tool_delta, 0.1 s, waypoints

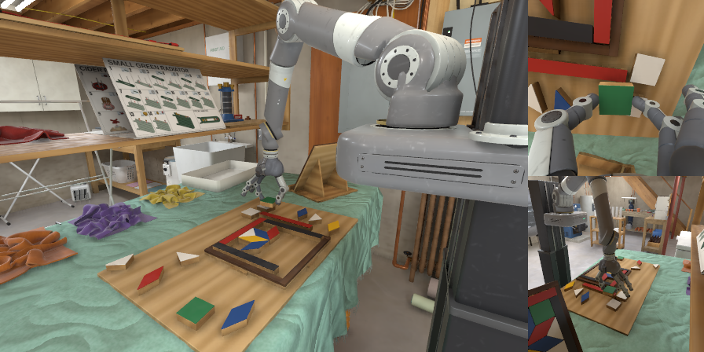R 18 378 1049, -3 100 2, -84 -4 53, 56, tips 0 -41 176, 30 112 166, 0 38 178, -30 113 166. Base. Camera 1259, 0 26 97, 100 2 0

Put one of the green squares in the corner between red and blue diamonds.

R527488500500501496485t500502500i500500500m500496500r500500500 B500500500
